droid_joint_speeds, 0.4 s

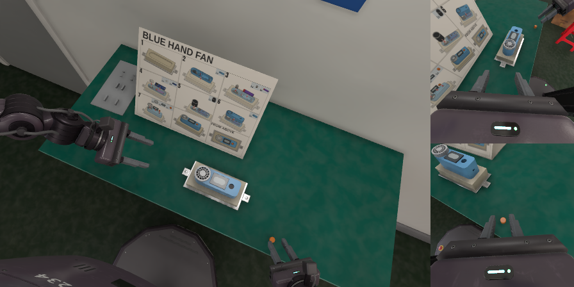R joints 44 101 -115 127 18 -1 -128, 303 -299 53, 61 39 -69, 54 -84 0, 30. L joints 90 82 -124 127 -21 10 -127, 380 142 138, 23 -73 -64, -95 -30 -1, 57. Torso joints 732. Base. Camera 227 -87 776, 38 9 -92, 38 -92 6

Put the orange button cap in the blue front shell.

[-0.04, -0.29, -0.05, -0.21, 0.15, -0.07, 0.04, 0.73, 0.00, 0.01, 0.00, 0.01, 0.00, 0.00, 0.00, 0.48, 0.000, 0.000, 0.000, 0.000]
